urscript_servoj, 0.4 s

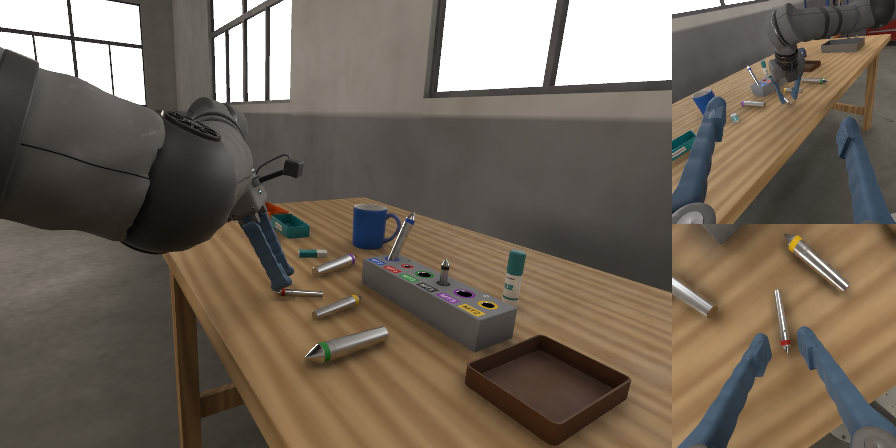R joints 68 0 -76 77 87 -128 -35, 599 41 38, 35 -21 -91, -53 -85 0, 31. L joints -35 33 48 131 -80 76 -101, 352 332 203, 62 -77 -13, -75 -55 -37, 124. Camera 325 -519 286, 54 80 -25, 83 -55 5
servoj([1.1926, 0.0055, -1.3348, 1.3352, 1.5215, -2.2277, -0.6073]) # right
rq_move(192) # right
servoj([-0.6033, 0.5847, 0.8363, 2.2863, -1.4042, 1.3306, -1.7673]) # left
rq_move(0) # left

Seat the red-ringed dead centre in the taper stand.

servoj([1.1610, 0.0048, -1.3447, 1.3005, 1.4480, -2.1581, -0.6649]) # right
rq_move(212) # right
servoj([-0.6025, 0.5855, 0.8353, 2.2854, -1.4043, 1.3304, -1.7672]) # left
